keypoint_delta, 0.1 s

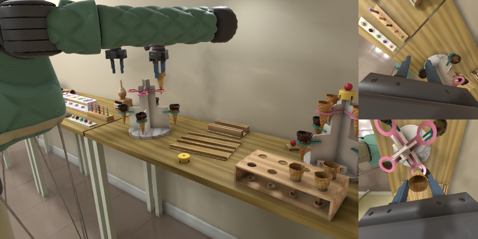R -107 247 1383, 0 100 -1, 47 1 88, 49. L -365 252 1590, -1 100 0, 99 1 -14, 39. Base. Camera 555, -1 33 94, 100 4 0

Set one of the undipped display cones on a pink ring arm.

R501529500502501505498500497 L500500500 B500500500
